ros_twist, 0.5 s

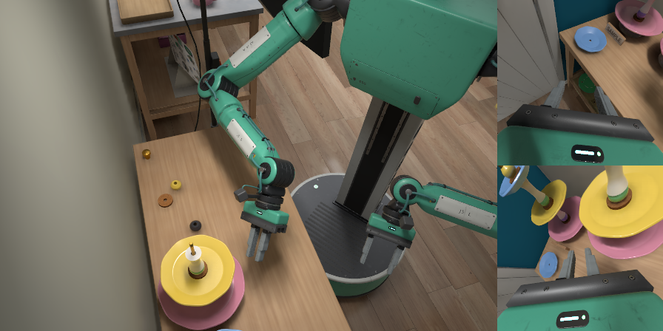R 634 -55 184, 72 26 -65, -1 -93 -38, 20. L 436 195 120, 70 17 -70, 23 -97 -1, 59. Base. Camera 956 170 1051, -48 -37 -79, -62 79 1

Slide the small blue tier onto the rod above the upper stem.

right_twist: {linear: {x: -0.040, y: 0.185, z: -0.111}, angular: {x: 0.72, y: 0.24, z: -0.06}}
right_gripper: {position: 0.020}
left_twist: {linear: {x: 0.000, y: 0.000, z: 0.000}, angular: {x: 0.00, y: 0.00, z: 0.00}}
left_gripper: {position: 0.059}
cmd_vel: {linear: {x: 0.000, y: 0.000}, angular: {z: 0.000}}
